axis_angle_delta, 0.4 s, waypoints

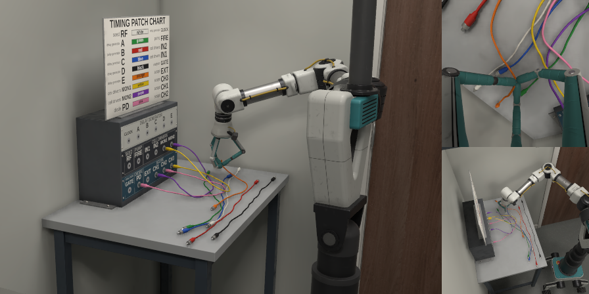R 608 -440 30, 8 -13 -99, 85 53 0, 0, tips 0 -5 166, 8 4 170, -2 5 166. Base. Camera -414 1269 656, 50 -83 -26, -85 -52 2

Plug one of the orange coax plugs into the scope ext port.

position: -0.4 0.7 -1.0; rotation: 0.85 0.52 0.03 3.1; thumb: 0.0 0.8 -0.4; index: -1.2 -0.6 -0.9; middle: 0.7 -0.7 -0.5
base: 0.0 0.0 0.0
